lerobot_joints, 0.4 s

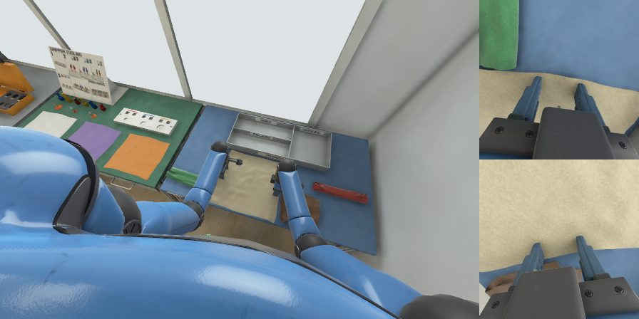R joints -21 14 70 0 -84 -67, 485 -64 14, 0 -1 -100, 100 -3 0, 54. L joints 2 10 75 0 -85 86, 495 233 14, 0 0 -100, 100 -3 0, 54. Torso joints 808. Base. Camera 95 20 898, 49 15 -86, 29 -96 0
{"right_j1.pos": -20.7, "right_j2.pos": 13.8, "right_j3.pos": 70.1, "right_j4.pos": -0.3, "right_j5.pos": -84.2, "right_j6.pos": -67.4, "right_grip.pos": 57, "left_j1.pos": 2.3, "left_j2.pos": 10.3, "left_j3.pos": 74.9, "left_j4.pos": -0.1, "left_j5.pos": -85.0, "left_j6.pos": 85.9, "left_grip.pos": 57, "t1.pos": 807.5, "forward.pos": 0.0, "left.pos": 0.0, "turn_left.pos": 0.0}

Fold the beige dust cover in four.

{"right_j1.pos": -20.6, "right_j2.pos": 14.3, "right_j3.pos": 68.2, "right_j4.pos": -0.2, "right_j5.pos": -82.9, "right_j6.pos": -67.5, "right_grip.pos": 57, "left_j1.pos": 2.3, "left_j2.pos": 10.7, "left_j3.pos": 73.5, "left_j4.pos": -0.1, "left_j5.pos": -84.1, "left_j6.pos": 85.9, "left_grip.pos": 57, "t1.pos": 807.3, "forward.pos": 0.0, "left.pos": 0.0, "turn_left.pos": 0.0}
